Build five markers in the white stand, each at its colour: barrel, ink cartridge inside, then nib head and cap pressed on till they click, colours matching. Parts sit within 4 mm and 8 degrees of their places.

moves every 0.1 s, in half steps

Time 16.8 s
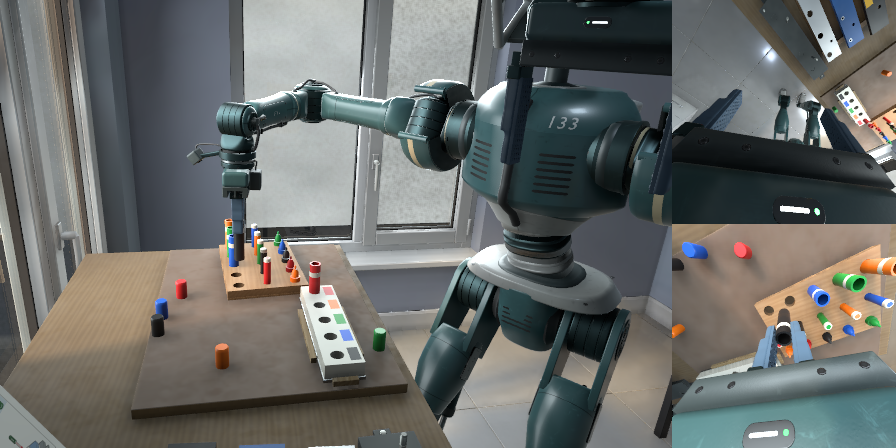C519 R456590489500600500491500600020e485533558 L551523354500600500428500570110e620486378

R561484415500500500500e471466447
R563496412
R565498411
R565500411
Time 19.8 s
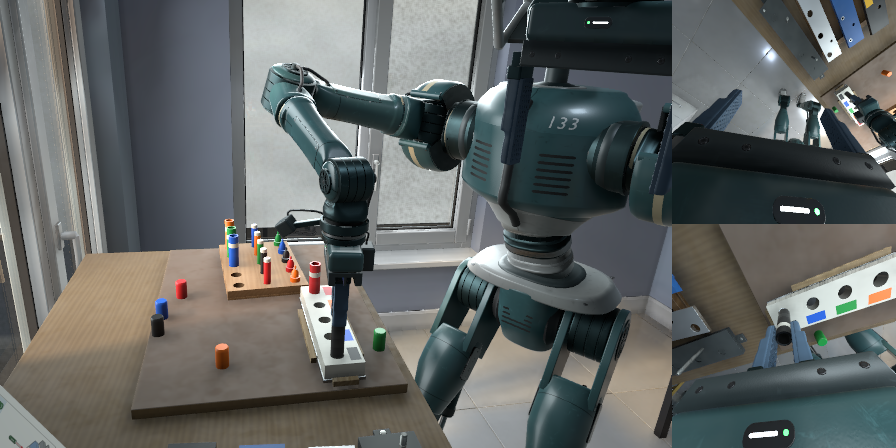C519 R505600421500600500493500600020e478522488 L551524354500600500428500570110e620486378

R500518500497530500500
R500518500500536500500
R500520500500536500500
R500518500500526500500
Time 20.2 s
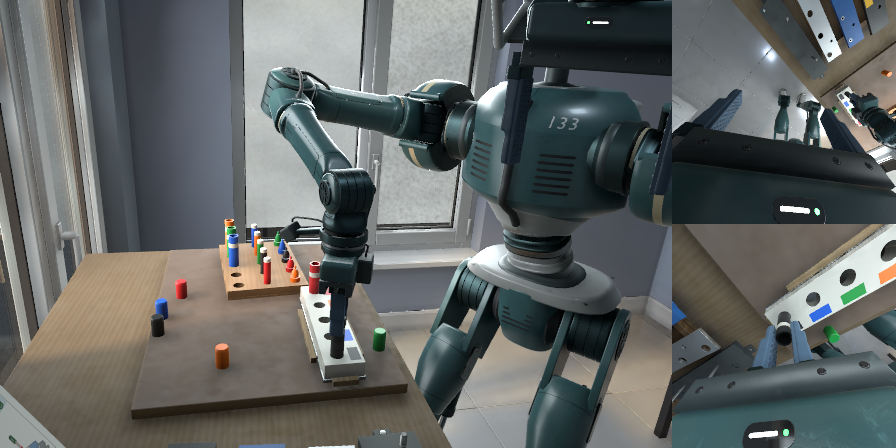C519 R505604421500600500518500598020e478523487 L551524354500600500428500570110e620486378

R500514500500514500500
R500508500
R500504500500502500500
hold
hold
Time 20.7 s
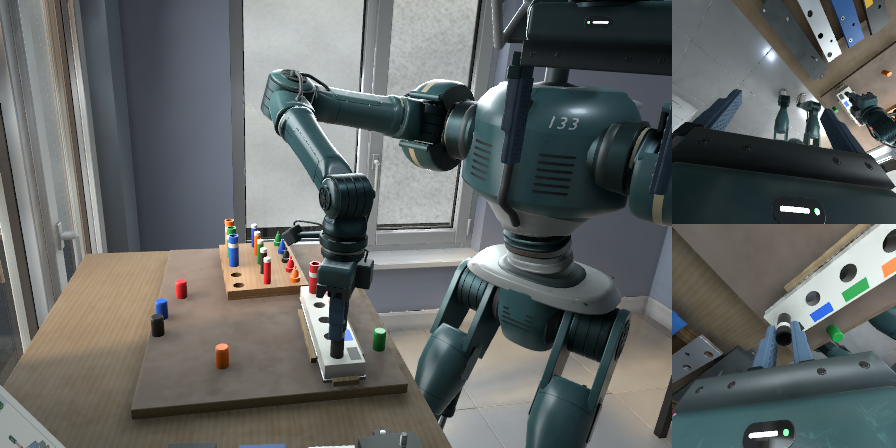C519 R505605421500600500522500598020e478524486 L551523354500600500428500570110e620486378

R500502500500500500515
hold
hold
hold
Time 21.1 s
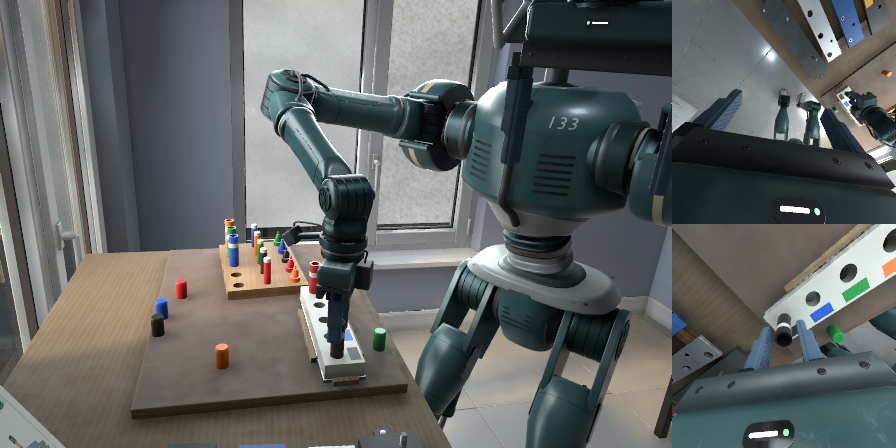C519 R505605421500600500522500597035e478524486 L551524354500600500428500570110e620486378

R500496500
R500476500
R497452503
R488432521500498500500
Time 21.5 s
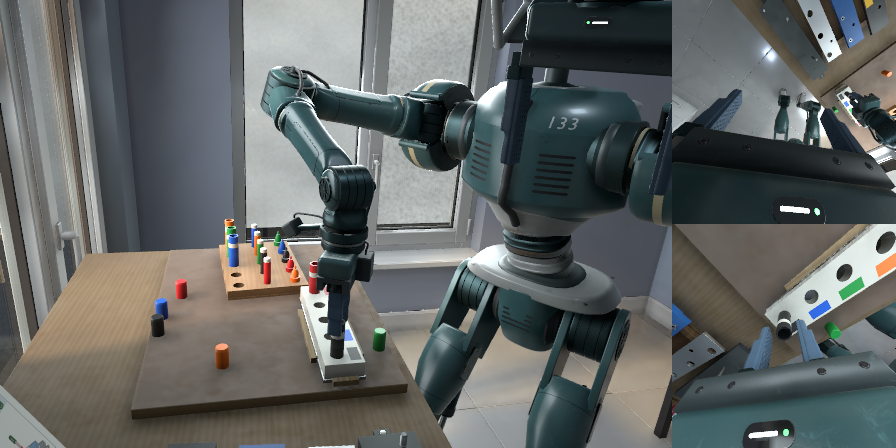C519 R505600422500600500522500598035e478522488 L551524354500600500428500570110e620486378

R474428541500494500500
R456446565500492500500e483472585
R442472585501490498500e482488602
R435492597501490498500e484504612
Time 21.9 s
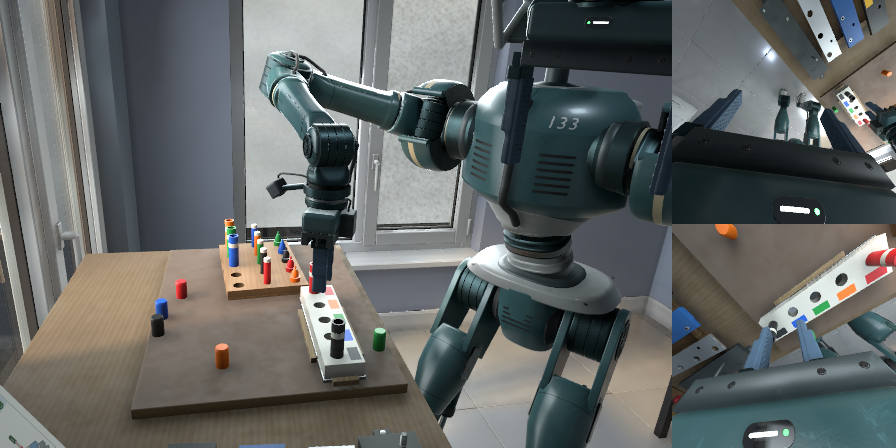C519 R497589434500600500517501599035e475517504 L551524354500600500428500570110e620486378

R435502599500490500500
R435506599502490501500
R433506598502490501500
R433506598503490500500
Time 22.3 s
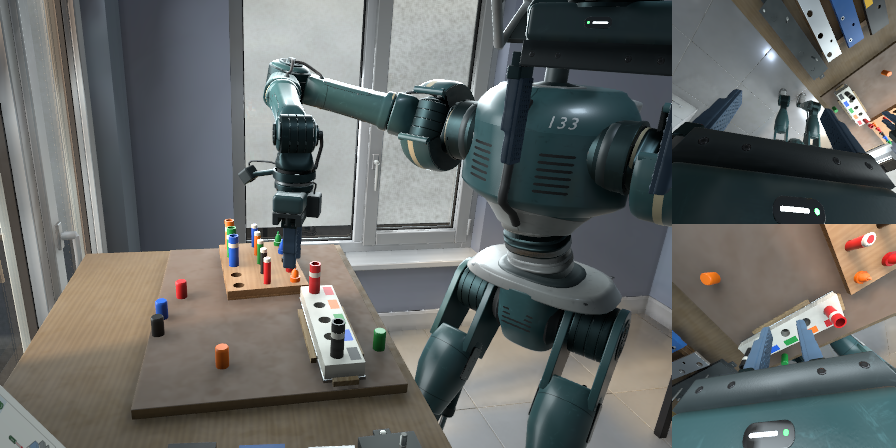C519 R483590455500600499509501600035e474522528 L551524354500600500428500570110e620486378

R435506599503490500500
R436506598502490501500
R433506598502490501500
R433506598502490501500
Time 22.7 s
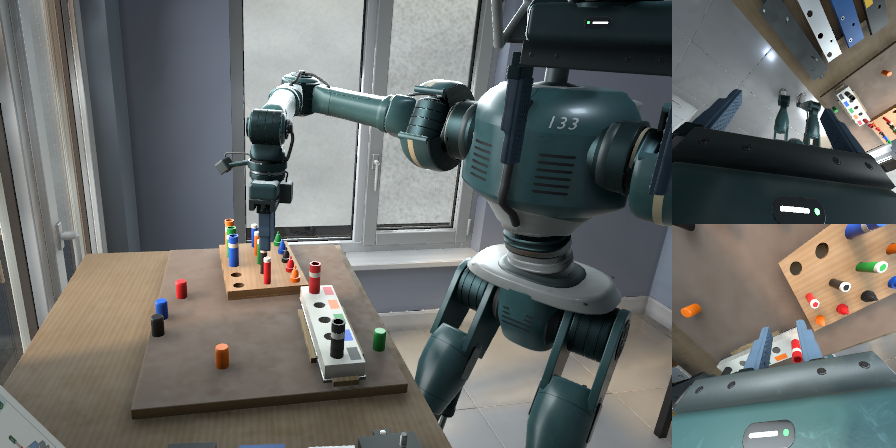C519 R469591475500600500502500600035e480529549 L551524354500600500428500570110e620486378

R433506598500492500500
R436506598500490500500
R437508596503490500500
R445510584503492500500
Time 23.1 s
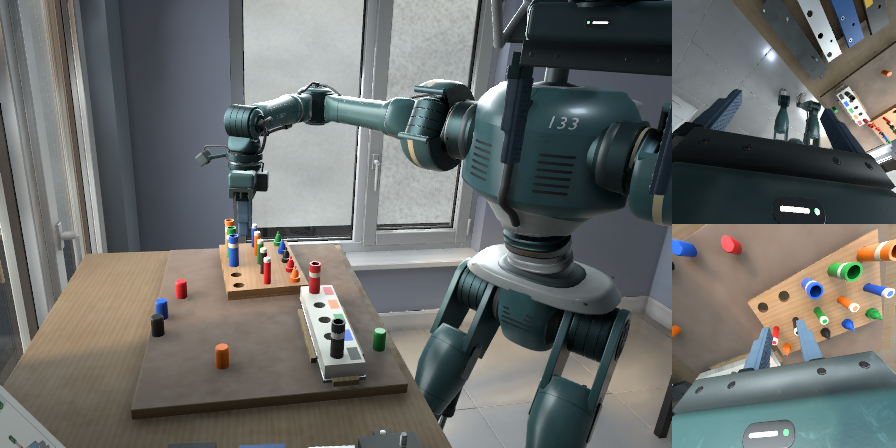C519 R456592495500600499495501600035e488536563 L551523354500600500428500570110e620486378

R455516569502492501500
R471524544
R485526521
R495520506
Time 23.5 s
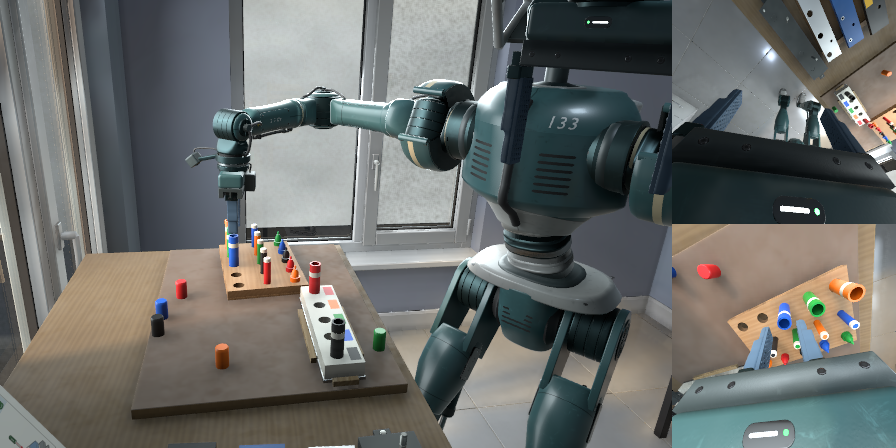C519 R449597505500600499491501600035e492539567 L551523354500600500428500570110e620486378

R499512502
R500506500
hold
hold
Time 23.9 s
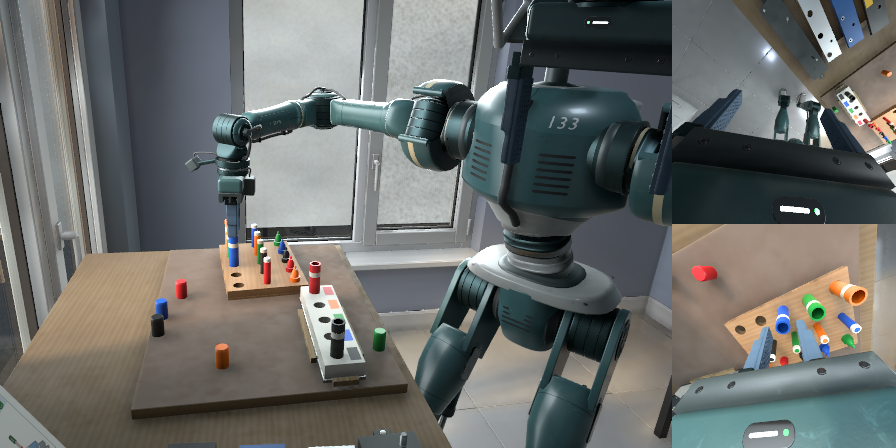C519 R449598506500600500491500600035e492539567 L551524354500600500428500570110e620486378

hold
R500518497
R500536497
R498534499
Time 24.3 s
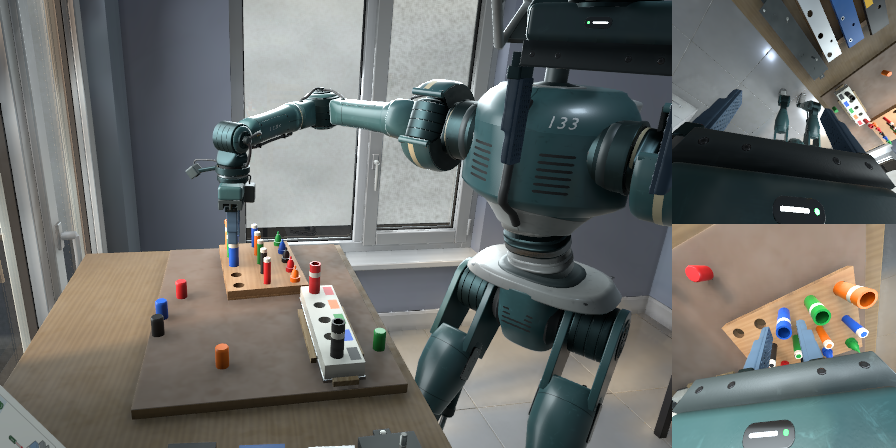C519 R449603505500600500491500600035e491539567 L551524354500600500428500570110e620486378

R500520500
R500510500
hold
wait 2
R500498500500500500480
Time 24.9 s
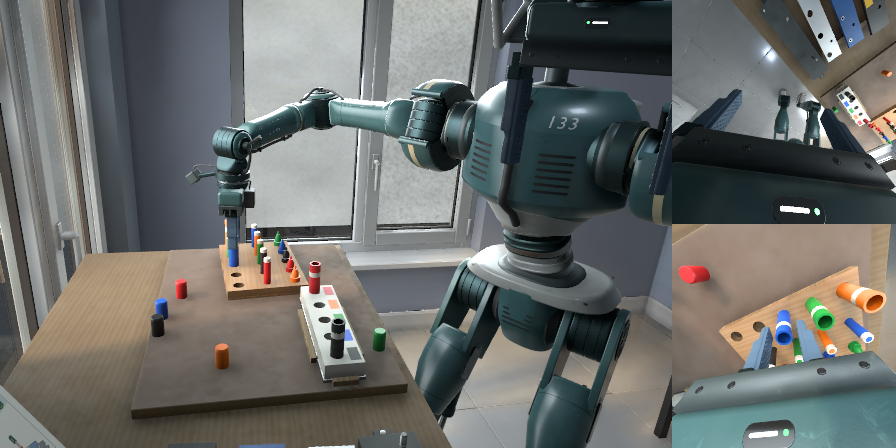C519 R449605505500600500491500600035e491539567 L551524354500600500428500570110e620486378

hold
hold
hold
hold
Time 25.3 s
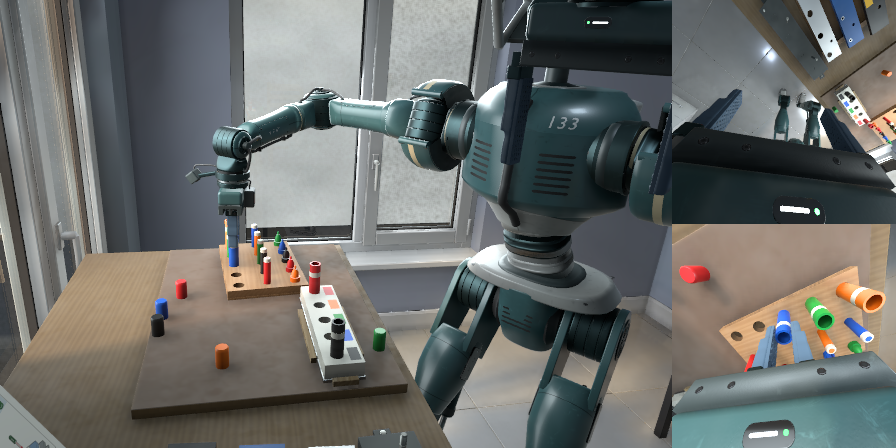C519 R449605505500600500491500600020e491539567 L551524354500600500428500570110e620486378

hold
R500490500500500500494
R500468500
R504442495
R510422488
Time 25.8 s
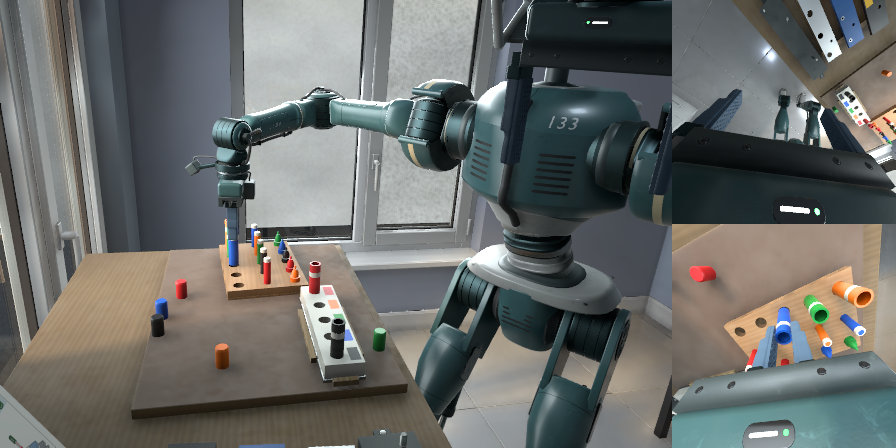C519 R449598505500600500491500600020e492538567 L551524354500600500428500570110e620486378

R523420470
R539430447
R552450429
R561472418
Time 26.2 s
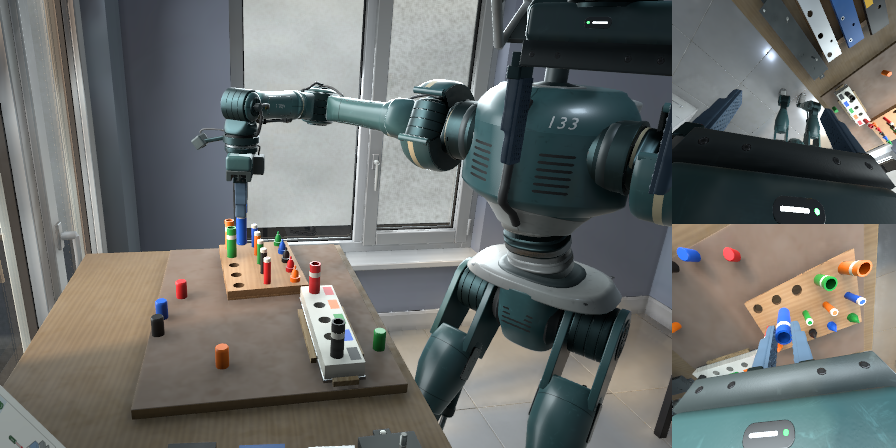C519 R456584495499600500491500600020e488536563 L551524354500600500428500570110e620486378

R566492415
R566502412e467470446
R566506412
R566506412
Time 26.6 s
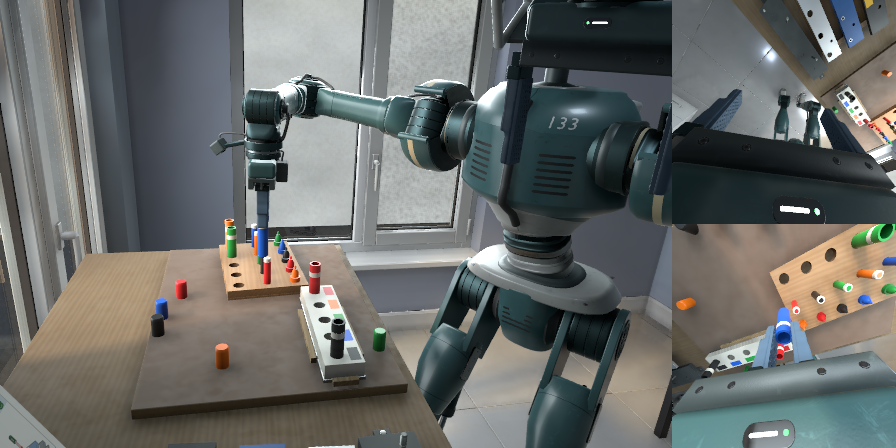C519 R470583477499600501491499600020e481530552 L551524354500600500428500570110e620486378

R568510413
R566508412
R566508412e475474411
R566508412e482472404
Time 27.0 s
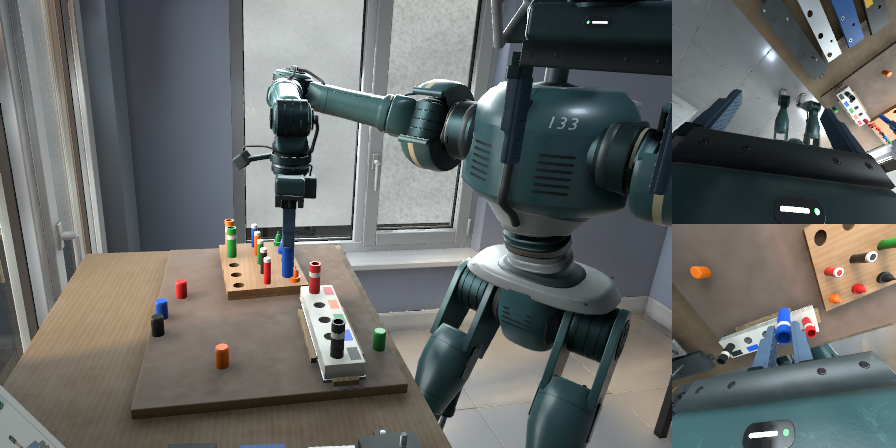C519 R484585459500600501491499600020e475525533 L551523354500600500428500570110e620486378

R566508412498500499500e488476399
R566508412
R562510419
R552516432497498500500
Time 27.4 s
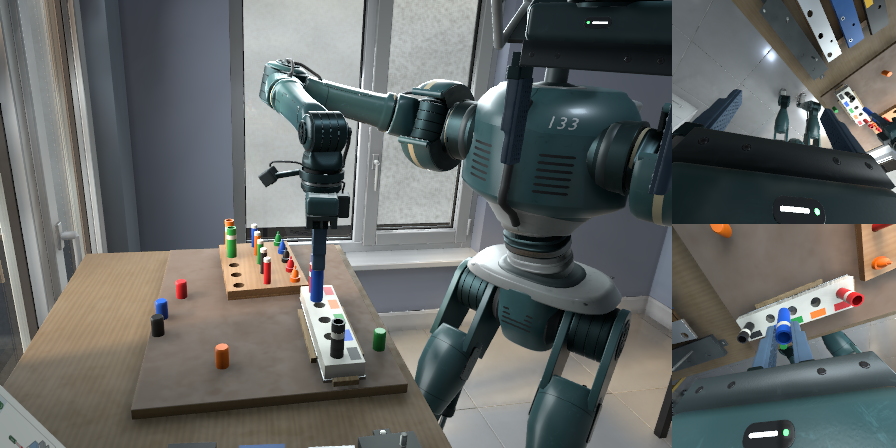C519 R498587442500600501492499600020e473521511 L551524354500600500428500570110e620486378

R538522451
R520526473
R508524491
R501516498
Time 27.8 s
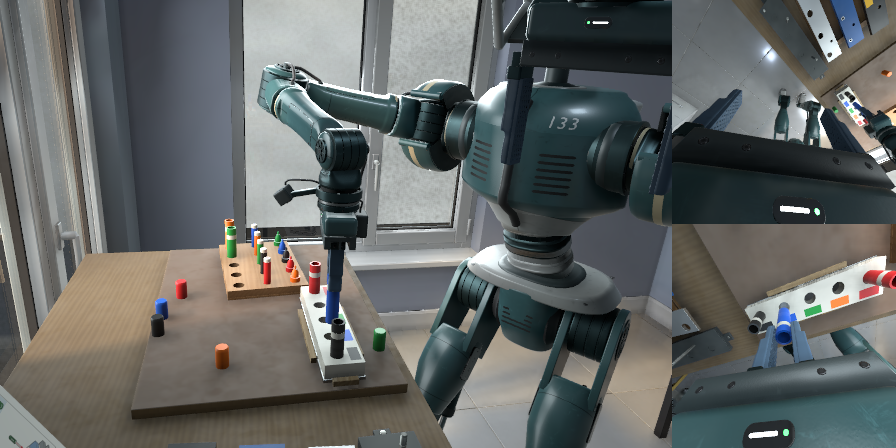C519 R503592435500600500491500600020e474523502 L551524354500600500428500570110e620486378

R500508500
hold
hold
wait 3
R499514502
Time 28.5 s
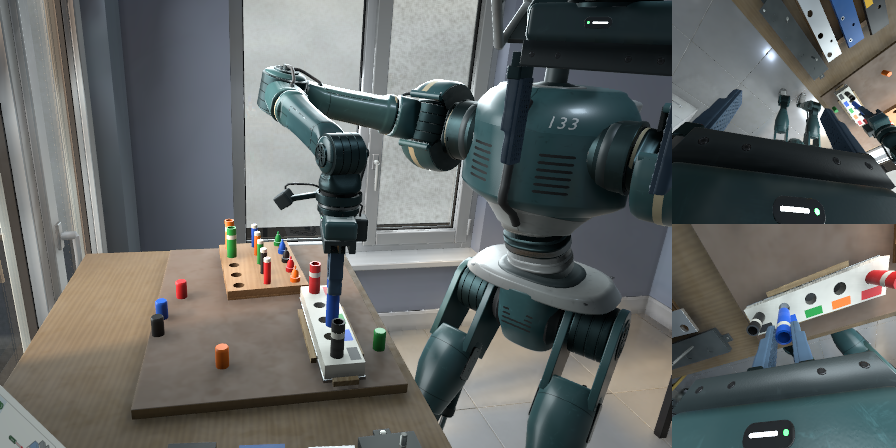C519 R503593435500600500491500600020e474523502 L551524354500600500428500570110e620486378

R497530500
R497534500
R500526500500504500500e501506493
R500520500500516500500e500502497
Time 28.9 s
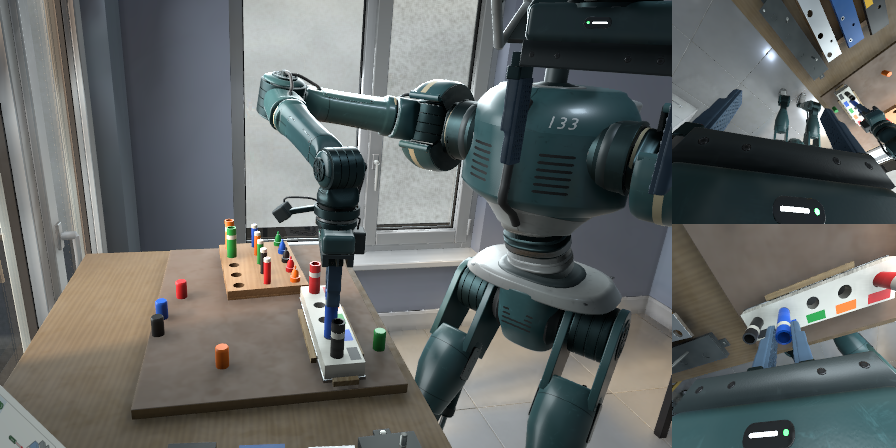C519 R503599435500600500492500600020e473526501 L551524354500600500428500570110e620486378

R500518500500530500500e500504497
R499520502500536500500e500504497
R500520500500536500500e498506499
R500518500500526500500
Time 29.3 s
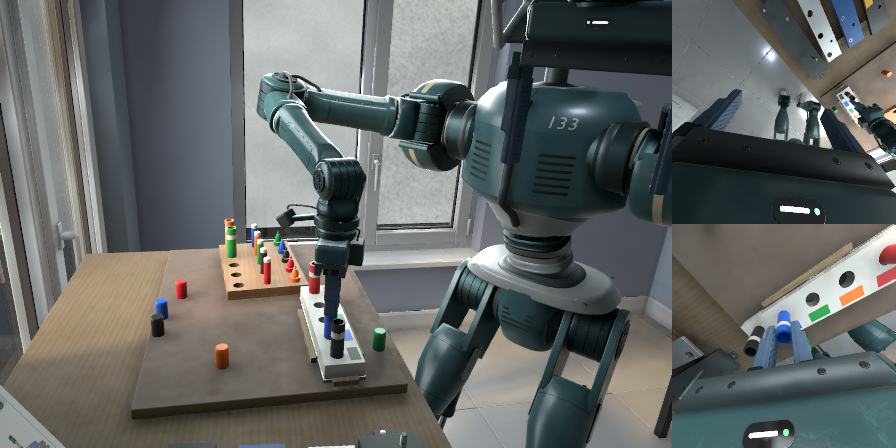C519 R503603435500600500515500599020e473527501 L551523354500600500428500570110e620486378

R500516500500514500500
R500508500500506500500
hold
hold
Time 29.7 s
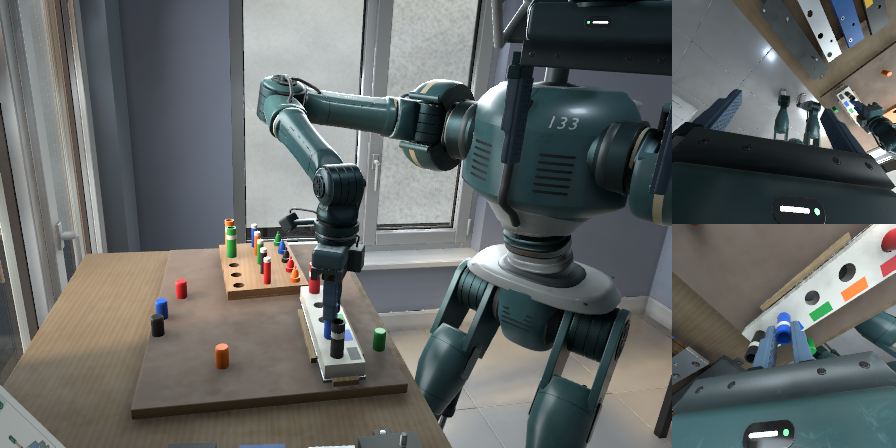C519 R503604435500600500522500598020e473528500 L551523354500600500428500570110e620486378

R500502500500500500515
hold
hold
hold
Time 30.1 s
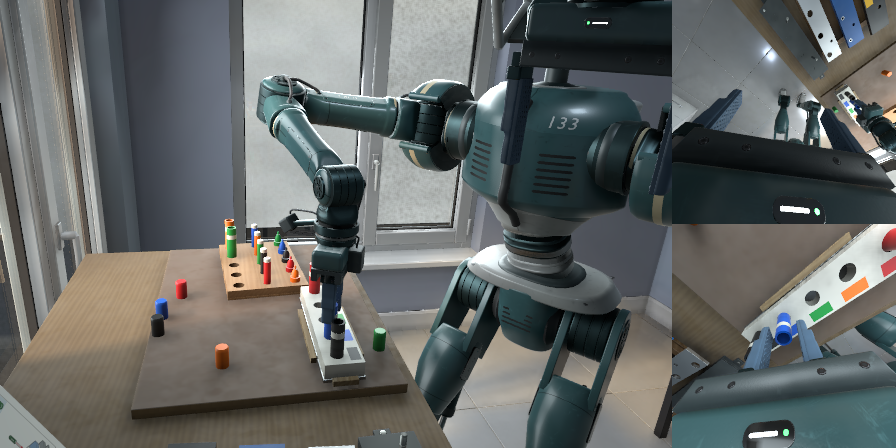C519 R503605435500600500522500598035e473528500 L551524354500600500428500570110e620486378

R500496500
R500478500
R497454503
R487432518500498500500
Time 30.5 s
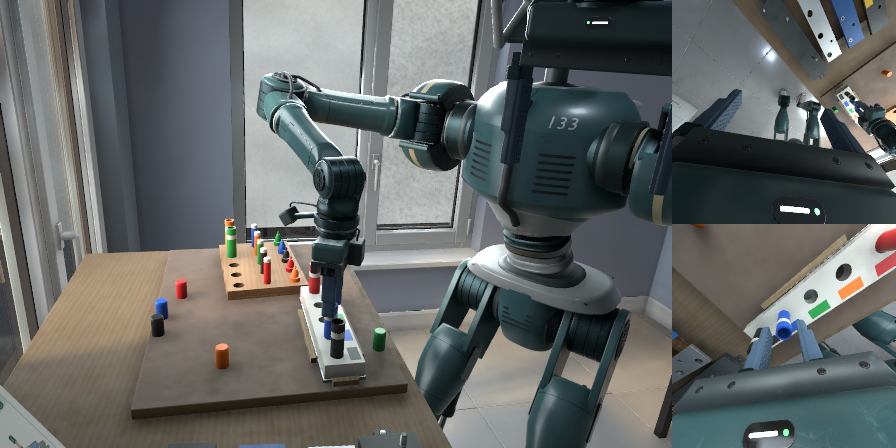C519 R502600435500600500522500598035e473526501 L551524354500600500428500570110e620486378

R474426541500494500500
R456446565500492500500
R442472585500490500500
R434492594501490498500e504510616
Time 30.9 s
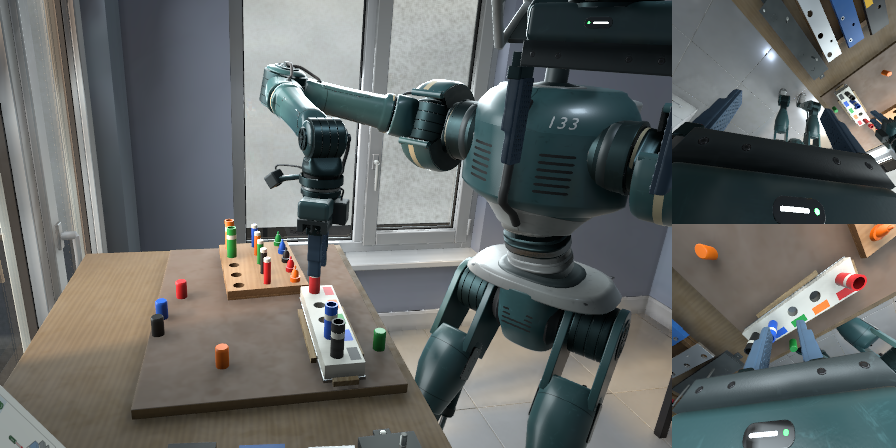C519 R494589447500600499517501599035e473523519 L551524354500600500428500570110e620486378

R432502597501490498500e513516615
R433506598502490501500
R433506598502490501500
R433506598502490501500
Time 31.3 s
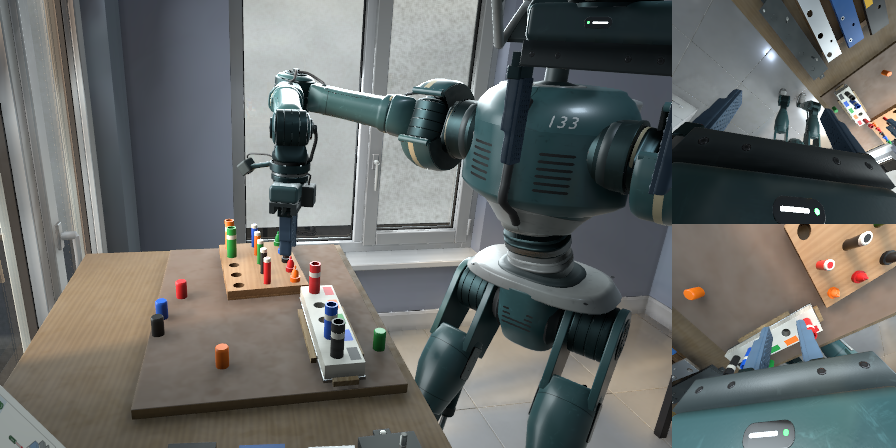C519 R480589467500600499509501600035e477528542 L551524354500600500428500570110e620486378

R432506597502490501500
R435506597502490501500
R435506597503490500500
R435506597503490500500
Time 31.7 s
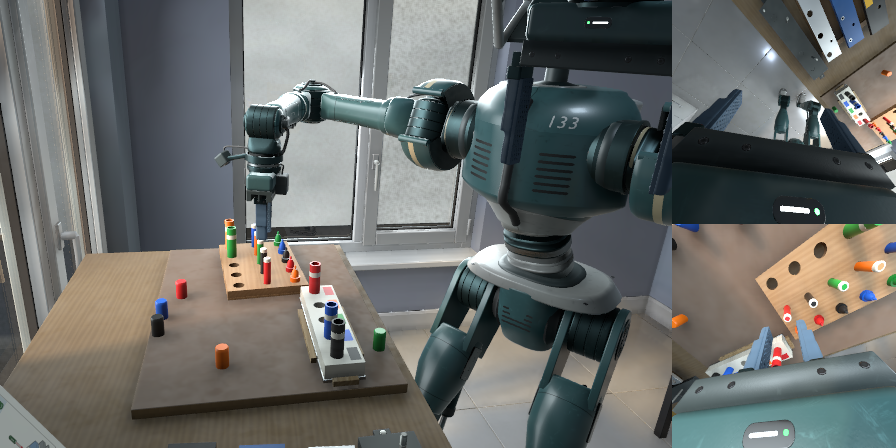C519 R466591487500600500502500600035e486535560 L551524354500600500428500570110e620486378

R432506597502490501500
R433506598502490501500
R436508595500490500500e534522534
R443512583500492500500e528520523
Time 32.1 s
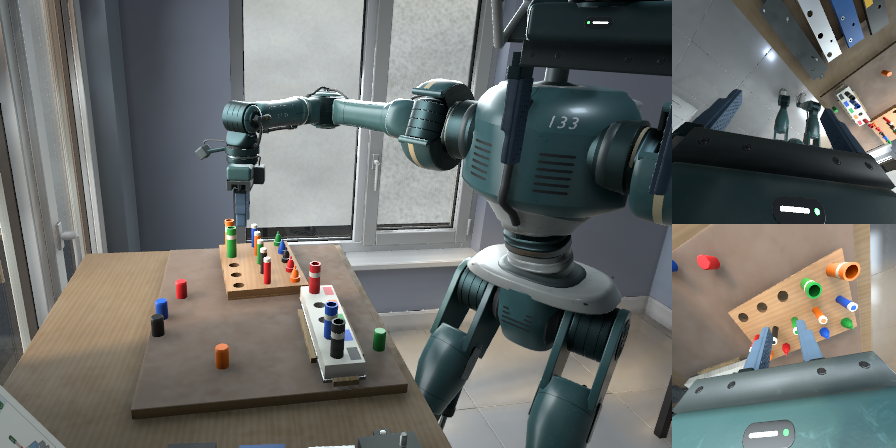C519 R452592507500600499495501600035e494539570 L551524354500600500428500570110e620486378

R453516568502492501500
R471522541502494501500
R486526520
R495520506
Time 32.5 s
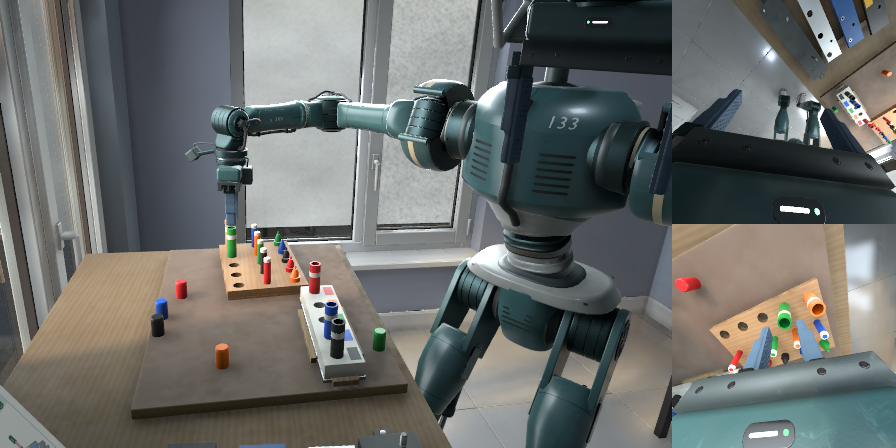C519 R446596517500600500491500600035e497541572 L551523354500600500428500570110e620486378

R499512502
R500506500
hold
hold
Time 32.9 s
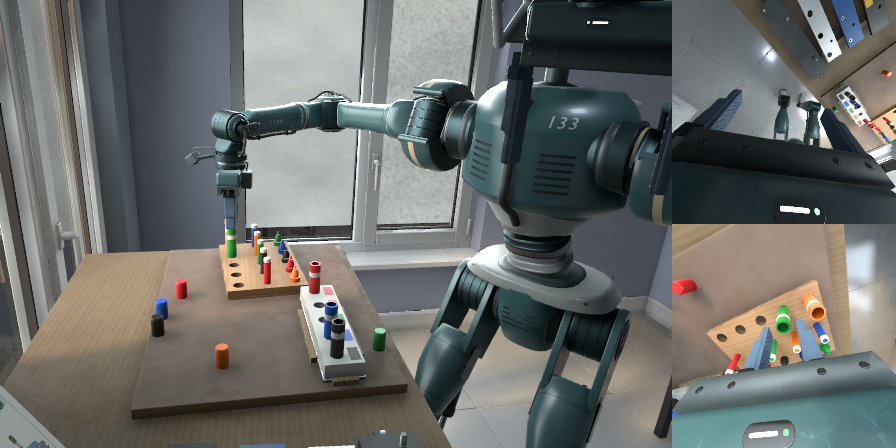C519 R445598517500600500491500600035e497541572 L551524354500600500428500570110e620486378

hold
R498518499
R498536499
R500536500
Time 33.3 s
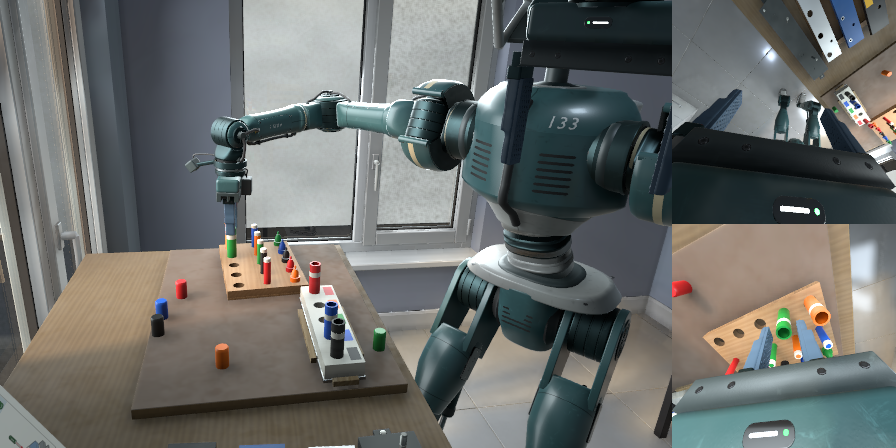C519 R445603517500600500491500600035e497541572 L551524354500600500428500570110e620486378

R500522500
hold
hold
hold
R500500500500500500480
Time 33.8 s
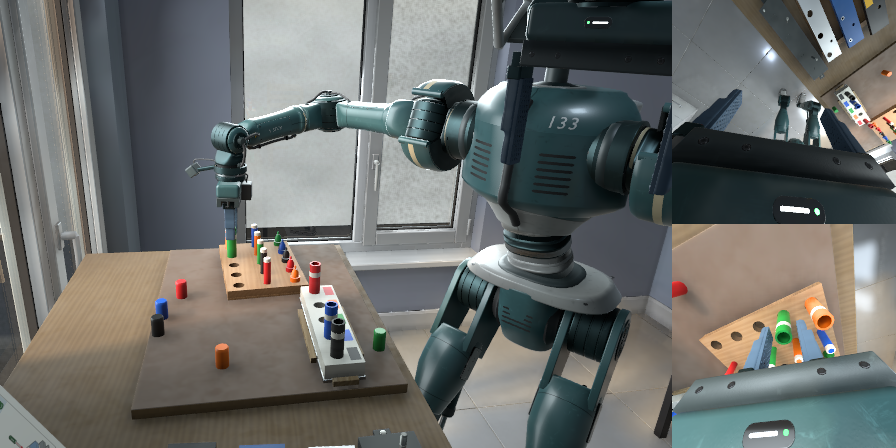C519 R445605517500600500491500600035e496541572 L551524354500600500428500570110e620486378

hold
hold
hold
hold
hold
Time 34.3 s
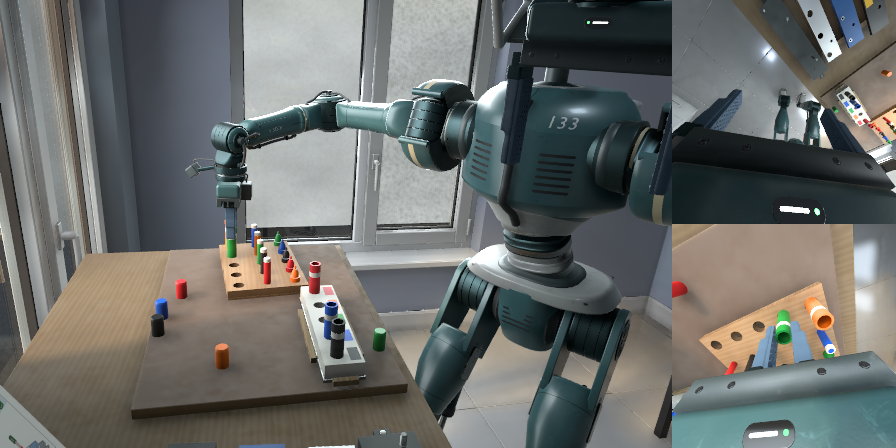C519 R445605517500600500491500600020e496541572 L551524354500600500428500570110e620486378

R500490500500500500494
R501468498
R504442495
R510422488
